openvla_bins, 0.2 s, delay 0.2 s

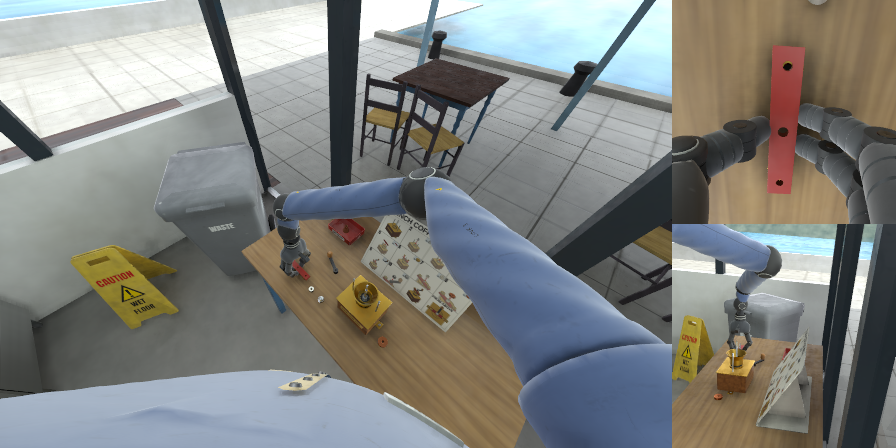R -166 186 1041, -1 64 77, -71 54 -45, 19, tips 0 -22 176, 15 20 178, -15 20 178. Camera 947, 0 -64 -77

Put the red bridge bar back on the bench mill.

127 125 124 128 128 128 8 128 128 128 128 128 128 128 128 128
